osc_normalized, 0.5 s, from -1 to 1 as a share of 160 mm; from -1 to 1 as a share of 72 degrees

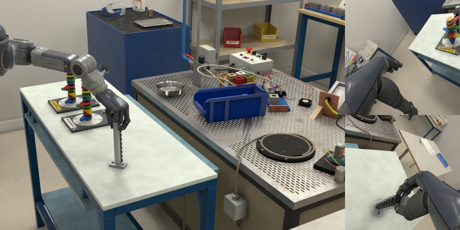R 176 -585 157, -1 0 -100, -39 -92 0, 17, tips 15 28 124, 24 59 126, 6 60 125, -10 40 66, -21 39 59. L 492 -50 342, 0 0 -100, -100 0 0, 96, tips 15 12 123, 21 -106 124, 4 -106 125, -13 -107 122, -28 -104 102. Base. Camera -1335 -691 886, 91 -5 -41, -5 -100 2

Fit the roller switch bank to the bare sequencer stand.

[0.163, 0.017, 0.180, -0.003, -0.004, 0.158, 1.00, 0.009, 0.102, -0.044, -0.007, -0.057, -0.022, 0.000, -0.054, -0.027, 0.000, 0.000, -0.023, 0.004, 0.000, -0.026, 0.000, 0.000, 0.000, 0.000, 0.000, 0.000, -1.00, 0.000, 0.000, 0.000, 0.000, 0.000, 0.000, 0.000, 0.000, 0.000, 0.000, 0.000, 0.000, 0.000, 0.000, 0.000, 0.000, 0.000, 0.000]
